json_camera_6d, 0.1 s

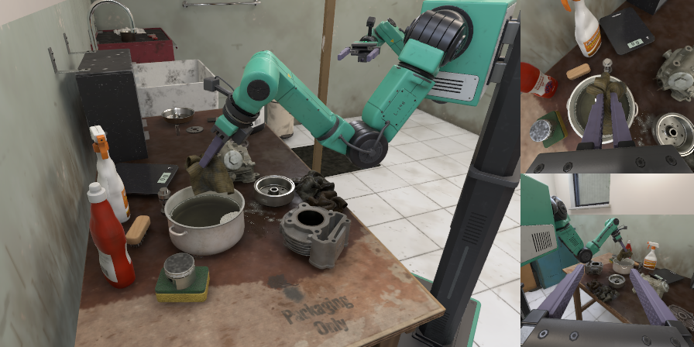R 296 -364 1093, -48 49 -73, -87 -19 45, 80. L -118 -30 772, -52 60 61, 42 -45 79, 10. Camera 539, -1 -87 -49
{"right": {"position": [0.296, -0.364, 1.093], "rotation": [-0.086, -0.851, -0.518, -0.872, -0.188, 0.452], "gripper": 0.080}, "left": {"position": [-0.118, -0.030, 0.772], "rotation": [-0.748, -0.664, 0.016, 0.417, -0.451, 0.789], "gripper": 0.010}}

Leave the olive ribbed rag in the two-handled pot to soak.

{"right": {"position": [0.296, -0.365, 1.093], "rotation": [-0.084, -0.851, -0.518, -0.872, -0.188, 0.451], "gripper": 0.080}, "left": {"position": [-0.130, -0.004, 0.767], "rotation": [-0.763, -0.646, -0.021, 0.361, -0.453, 0.815], "gripper": 0.006}}
